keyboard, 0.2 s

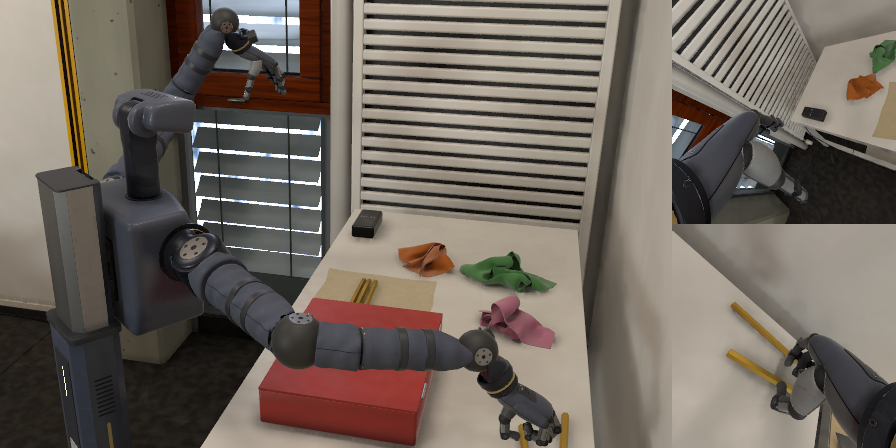R 354 912 1181, 0 100 0, 99 0 -15, 14, tips 17 26 106, 18 68 108, 6 43 74, -10 40 66, -21 39 60. L -192 476 2116, 0 100 0, -79 0 -61, 96, tips 15 12 123, 21 -106 124, 4 -106 125, -13 -107 122, -28 -104 102. Base. Camera 1747, 0 38 93, 100 0 0

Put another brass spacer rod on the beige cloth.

R> d1 f10 x1
